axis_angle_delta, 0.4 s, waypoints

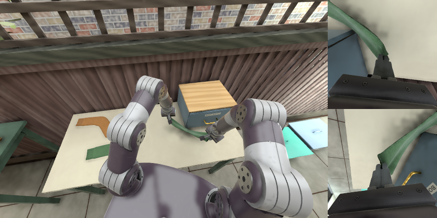R 435 -187 940, 23 -6 -97, 66 74 11, 4. L 521 116 940, 23 -7 -97, -21 97 -12, 2. Base. Camera 17 20 1665, 61 17 -77, 27 -96 0

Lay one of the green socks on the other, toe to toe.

right position: 0.0 -0.1 0.0; gripper: 0.6
left position: 0.0 -0.2 0.0; gripper: 0.0
base: -0.6 2.1 1.0
